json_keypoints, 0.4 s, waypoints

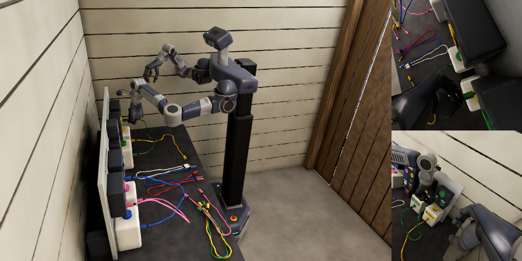R 427 -231 385, 15 23 -96, 94 27 22, 24, tips 15 28 124, 23 66 125, 7 67 125, -10 40 66, -21 39 60. L 587 -17 231, 29 -59 -75, 11 -76 64, 2, tips 15 -40 122, 22 -57 124, 5 -57 125, -10 -42 57, -21 -41 52. Base. Camera 580 1482 1014, -22 -83 -51, -97 25 2
{"right": {"points": [408.1, -258.6, 500.6, 406.1, -236.5, 380.6, 447.2, -224.8, 390.1], "thumb": [14.9, 27.7, 124.4], "index": [23.5, 66.4, 124.9], "middle": [6.6, 66.5, 125.0], "ring": [-9.8, 40.0, 66.3], "little": [-21.0, 39.4, 59.6]}, "left": {"points": [551.9, 54.4, 321.3, 588.5, -24.9, 238.3, 586.2, -8.2, 224.2], "thumb": [14.9, -40.1, 122.5], "index": [22.2, -57.2, 124.5], "middle": [4.6, -57.0, 124.9], "ring": [-9.7, -41.6, 56.8], "little": [-21.4, -40.7, 52.0]}, "base": [0.0, 0.0, 0.000]}

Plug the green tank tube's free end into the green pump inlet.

{"right": {"points": [406.9, -258.2, 501.1, 404.8, -236.3, 381.1, 446.1, -224.5, 390.6], "thumb": [15.0, 28.0, 124.4], "index": [23.5, 66.5, 124.9], "middle": [6.6, 66.6, 125.0], "ring": [-9.8, 39.8, 65.8], "little": [-20.8, 39.5, 59.7]}, "left": {"points": [566.2, 57.4, 321.6, 602.6, -21.1, 237.9, 600.5, -5.9, 225.1], "thumb": [20.4, -76.0, 101.5], "index": [19.3, -36.9, 115.4], "middle": [4.6, -38.0, 113.9], "ring": [-10.7, -42.6, 55.8], "little": [-21.3, -41.4, 51.2]}, "base": [-0.3, 0.0, 0.000]}
